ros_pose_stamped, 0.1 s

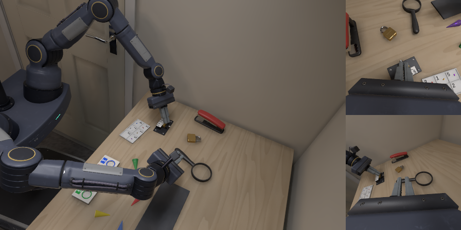R 728 -15 133, 26 87 -41, 90 -37 -22, 9. L 615 221 41, 47 -34 -82, -59 -81 0, 2. Camera 780 -573 880, -12 70 -70, 95 30 13
right_pose: {position: {x: 0.7283, y: -0.0155, z: 0.1334}, orientation: {x: -0.728, y: -0.416, z: -0.394, w: 0.375}}
right_gripper: {position: 0.0086}
left_pose: {position: {x: 0.6151, y: 0.2208, z: 0.0414}, orientation: {x: 0.906, y: -0.297, z: 0.287, w: 0.093}}
left_gripper: {position: 0.0023}

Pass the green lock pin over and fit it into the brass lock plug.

right_gripper: {position: 0.0093}
left_pose: {position: {x: 0.6148, y: 0.2216, z: 0.0396}, orientation: {x: 0.906, y: -0.297, z: 0.287, w: 0.093}}
left_gripper: {position: 0.0039}
